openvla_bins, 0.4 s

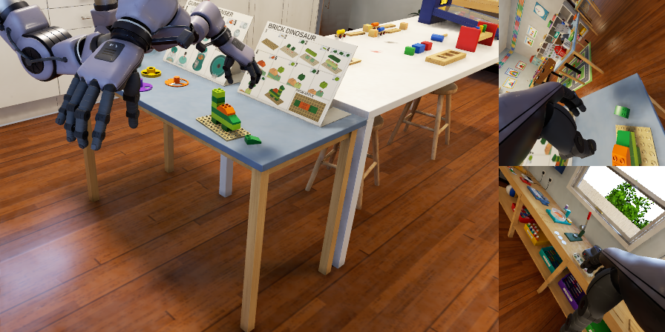R -215 -56 752, -15 91 38, -33 32 -89, 96, tips 15 -12 123, 26 105 124, 5 106 125, -16 106 122, -40 102 103. L -25 -260 1467, 2 69 72, -96 -19 21, 52, tips 14 -13 124, 23 -80 125, 5 -81 125, -11 -40 66, -27 -38 59. Base. Camera 677, 6 -87 -49

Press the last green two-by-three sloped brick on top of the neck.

128 128 128 128 128 128 255 128 128 128 128 128 128 128 128 128 128 128 128 128 128 128 142 161 125 121 178 157 141 128 128 128 128 128 128 128 128 128 128 128 128 128 128 128 128 128 128
